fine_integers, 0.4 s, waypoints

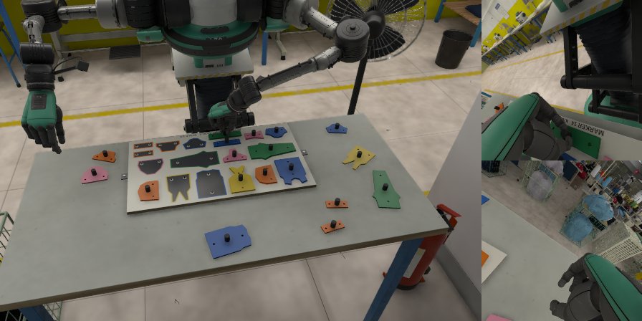R 465 -450 175, 0 0 -100, 100 -8 0, 13, tips 15 27 125, 15 66 125, 7 44 74, -10 40 66, -21 39 60. L 291 -5 22, 0 1 -100, 69 73 0, 3, tips 15 -33 124, 16 -57 126, 6 -45 63, -10 -43 56, -22 -41 51. Base. Camera 1261 -135 783, -72 14 -68, 19 98 0
46518,-44962,17486,23066,21288,-33,1260,1479,2737,12468,1535,6610,12521,657,4385,7449,-1014,4027,6573,-2145,3921,5956,29063,-480,2241,-11628,-29170,-82,339,1535,-3265,12435,1574,-5733,12633,613,-4474,6273,-990,-4326,5579,-2158,-4149,5067,0,0,0

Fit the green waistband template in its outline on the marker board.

46478,-44910,17447,23005,21362,-9,1259,1487,2695,12468,1522,6586,12515,612,4405,7440,-1017,4033,6558,-2074,3916,5877,29075,-483,2126,-11628,-29172,-94,1056,1521,-2639,12449,1478,-6475,12587,604,-4436,6362,-1021,-4267,5602,-2116,-4150,5065,24,-12,0
